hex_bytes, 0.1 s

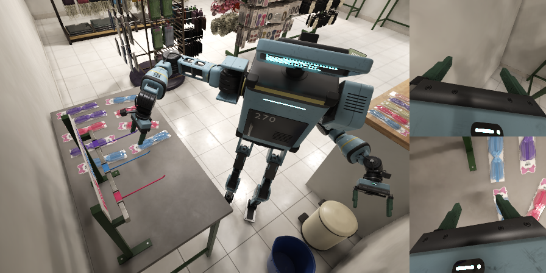R -288 793 706, -33 93 -19, -57 -4 82, 79. L 759 854 392, -33 28 -90, -90 19 39, 110. Base. Camera 996, 4 74 67, 100 -5 0

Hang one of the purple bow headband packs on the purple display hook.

8168CD8DF7FE80A80C47D800800800800800800000800800800
